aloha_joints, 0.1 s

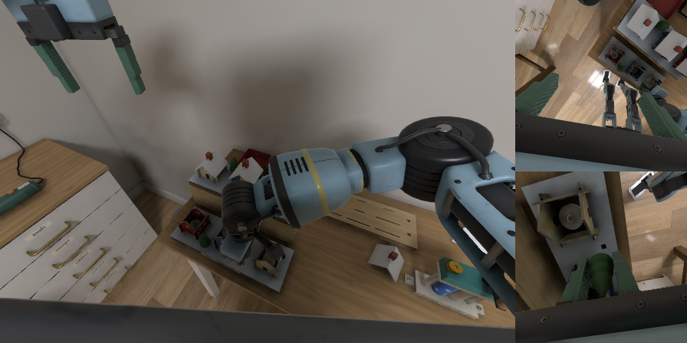R joints 103 3 -111 102 -97 69 33, 341 48 894, 0 1 -100, -92 39 0, 31. L joints -17 145 41 88 135 -87 31, 471 287 1261, 0 0 -100, 0 -100 0, 110. Torso joints 489. Base. Camera 131 5 1413, 69 3 -72, 5 -100 0
[-0.294, 2.534, 0.708, 1.531, 2.352, -1.519, 0.538, 1.00, 1.791, 0.058, -1.934, 1.779, -1.684, 1.208, 0.573, 0.28, 0.489, 0.000, 0.000, 0.000]

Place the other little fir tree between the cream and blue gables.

[-0.293, 2.534, 0.708, 1.532, 2.353, -1.519, 0.538, 1.00, 1.745, 0.034, -1.964, 1.737, -1.728, 1.180, 0.574, 0.23, 0.489, 0.000, 0.000, 0.000]
